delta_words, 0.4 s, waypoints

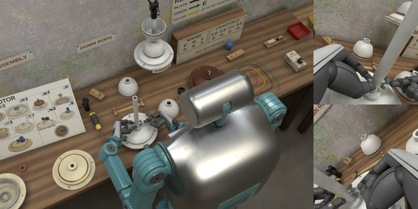R -34 1501 853, -97 22 -12, -7 24 97, 0, tips 21 44 80, 17 46 124, 6 44 75. L -94 1499 830, 76 48 44, 51 -1 -86, 0, tips 15 -39 124, 16 -58 126, 7 -45 63. Base. Camera 2452, 1 84 53, 100 -1 0

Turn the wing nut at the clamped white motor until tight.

R left 13 up 11 near 13 tipleft 1t500501501i500502501m500500500 L right 0t504472486i506532483m500500500 B500500500
